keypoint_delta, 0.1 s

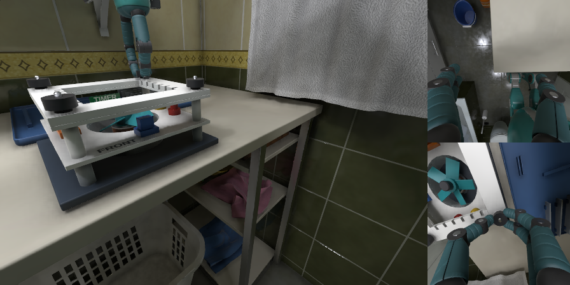R -137 37 401, 0 100 1, -49 -1 87, 13, tips 0 -15 144, 12 16 146, -12 15 146. L -395 -17 -40, 0 100 0, 76 0 65, 126, tips 0 75 145, 12 -74 147, -12 -74 147. Base. Head -40 26. Camera 887, 0 44 90, 100 0 0

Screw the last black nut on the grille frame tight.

R499499500485500509511500491t500524487i500482492m500480491 L500500500 B500500500
